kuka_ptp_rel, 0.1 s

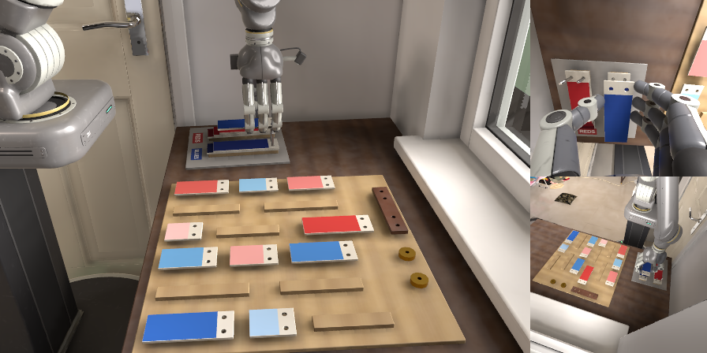R joints 4 25 31 118 -32 49 109, 488 180 93, 0 0 -100, 13 -99 0, 47, tips 0 -36 175, 30 33 178, 0 34 178, -30 33 178. Torso joints 652. Camera 549 -877 548, -5 86 -50, 100 4 -2

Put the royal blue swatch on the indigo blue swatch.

PTP_REL {A1 -0.05, A2 0.11, A3 -0.05, A4 0.10, A5 -0.05, A6 -0.25, A7 0.18}
GRIP(32.1)
